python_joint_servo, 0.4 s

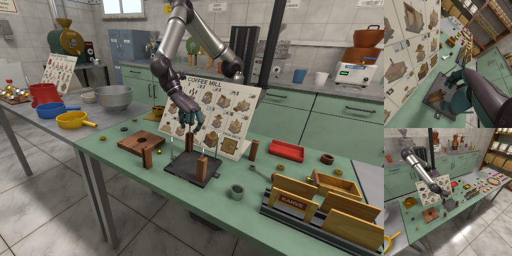R joints 49 49 50 98 2 52 -102, 494 5 124, 1 2 -100, -2 100 2, 38, tips 15 20 124, 24 73 125, 7 73 126, -10 40 66, -22 39 59. Torso joints 667. Base. Camera 1013 303 419, -78 -43 -45, -50 86 4
arm.servo_j([0.863, 0.862, 0.877, 1.707, 0.035, 0.914, -1.778])
arm.gripper.move(0.038)
arm.move_thumb(0.015, 0.020, 0.124)
arm.move_index(0.024, 0.073, 0.125)
arm.move_middle(0.007, 0.073, 0.126)
arm.move_ring(-0.010, 0.040, 0.066)
arm.move_little(-0.022, 0.039, 0.059)
torso.move(0.667)
base.move(0.000, 0.000, 0.000)

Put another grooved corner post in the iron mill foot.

arm.servo_j([0.782, 0.902, 0.842, 1.390, 0.026, 1.127, -1.698])
arm.move_ring(-0.010, 0.041, 0.065)
arm.move_little(-0.021, 0.038, 0.059)
